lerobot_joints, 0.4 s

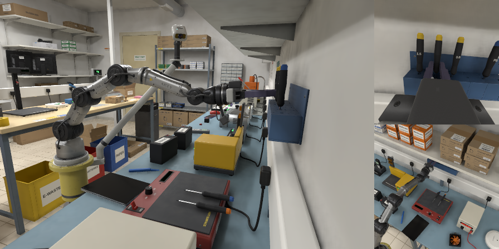R joints -45 38 16 53 0 -23 0, 571 567 354, 71 70 10, 70 -71 0, 16. Camera 1025 59 408, -87 43 -24, 44 90 2
{"j1.pos": -44.8, "j2.pos": 38.3, "j3.pos": 15.9, "j4.pos": 53.2, "j5.pos": 0.0, "j6.pos": -22.8, "j7.pos": 0.1, "grip.pos": 20}

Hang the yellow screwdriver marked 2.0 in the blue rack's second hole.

{"j1.pos": -44.8, "j2.pos": 38.3, "j3.pos": 15.9, "j4.pos": 53.2, "j5.pos": 0.0, "j6.pos": -22.9, "j7.pos": 0.1, "grip.pos": 40}
